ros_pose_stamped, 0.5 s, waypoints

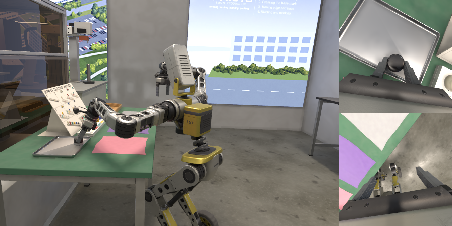R 352 -197 204, 0 0 -100, 0 -100 0, 110. L 340 524 35, 30 38 -88, 79 -61 1, 44. Base. Camera -725 1208 460, 57 -79 -22, -81 -59 5
right_pose: {position: {x: 0.3518, y: -0.1965, z: 0.2043}, orientation: {x: 1.000, y: 0.000, z: 0.000, w: 0.000}}
right_gripper: {position: 0.1100}
left_pose: {position: {x: 0.3401, y: 0.5239, z: 0.0346}, orientation: {x: -0.869, y: -0.427, z: -0.224, w: 0.107}}
left_gripper: {position: 0.0435}
base: {forward: 0.0000, left: 0.0000, turn_left: 0.000}

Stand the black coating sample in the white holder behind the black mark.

right_pose: {position: {x: 0.3518, y: -0.1959, z: 0.2048}, orientation: {x: 1.000, y: 0.000, z: 0.000, w: 0.000}}
left_pose: {position: {x: 0.3401, y: 0.5239, z: 0.0596}, orientation: {x: -0.870, y: -0.427, z: -0.224, w: 0.107}}
left_gripper: {position: 0.0335}
base: {forward: -0.0003, left: 0.0001, turn_left: 0.000}
